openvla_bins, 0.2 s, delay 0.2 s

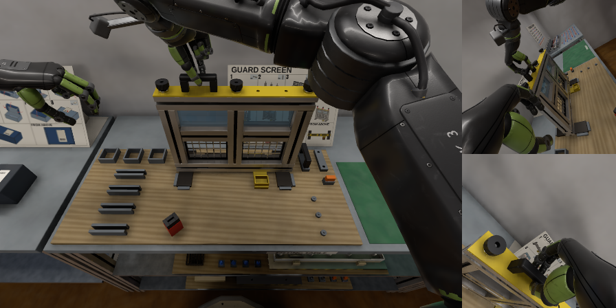R -78 -182 499, 30 62 73, 1 -76 64, 17, tips 13 31 124, 25 63 125, 6 64 124, -10 43 56, -22 42 51. L -320 -87 453, 32 53 79, -88 46 4, 43, tips 15 -18 125, 24 -76 125, 6 -75 125, -10 -41 66, -22 -39 60. Base. Head 0 49. Camera 626, 0 -66 -75

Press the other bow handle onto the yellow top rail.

128 128 128 128 128 128 97 128 128 128 128 127 128 128 125 128 128 127 131 129 127 130 128 128 128 128 128 128 115 128 128 128 128 128 128 128 128 128 128 128 128 128 128 128 128 128 128 128 128
